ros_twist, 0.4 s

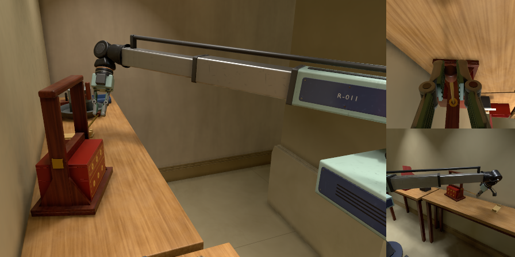R 740 672 142, -45 23 -86, -30 -95 -9, 15. Camera -361 736 440, 88 -34 -32, -36 -93 1

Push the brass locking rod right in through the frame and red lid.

twist: {linear: {x: -0.025, y: 0.008, z: 0.000}, angular: {x: 0.00, y: 0.00, z: 0.00}}
gripper: {position: 0.000}
